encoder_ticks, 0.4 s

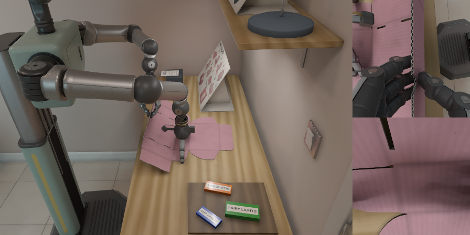R joints 86 10 -119 78 -61 0 78, 548 -62 -1, 3 -2 -100, 16 99 -2, 126, tips 0 -96 131, 23 108 124, 0 105 126, -23 108 124. L joints 71 43 -80 122 -72 -6 149, 409 60 133, -4 -40 -91, -97 24 -7, 0, tips 0 16 143, 23 -2 147, 0 1 145, -23 5 143. Torso joints 772. Base. Camera 471 -1100 903, 4 82 -57, 100 -7 -4
3027,2164,698,2930,1354,2049,2933,126,0,-96,131,23,108,124,0,105,126,-23,108,124,2852,2542,1142,3433,1229,1984,3745,0,0,16,143,23,-2,147,0,1,145,-23,5,143,772,0,0,2048

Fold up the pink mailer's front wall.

3020,2147,690,2912,1346,2052,2931,126,0,-92,136,23,97,133,0,109,123,-23,104,128,2972,2480,1069,3294,1233,2127,3714,0,0,-5,132,23,21,133,0,14,138,-23,11,139,773,0,0,2048
